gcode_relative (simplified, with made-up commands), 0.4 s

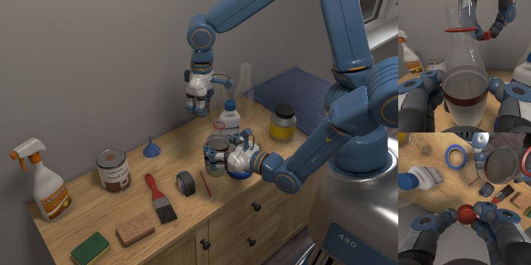R 234 -511 990, 0 0 -100, 94 34 0, 21, tips 0 -22 116, 15 22 117, -16 21 118. L 272 -411 918, 13 -98 -13, -99 -13 -1, 57, tips 0 41 116, 15 -38 117, -15 -38 117. Camera 785 53 1552, -53 -55 -64, -71 70 -2

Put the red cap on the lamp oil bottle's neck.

T1 G91 G1 X20.9 Y55.9 Z59.5 A0.0 B-0.1 C4.3 S6.2
T2 G91 G1 X0.0 Y0.0 Z0.0 A0.0 B0.0 C0.0 S42.1
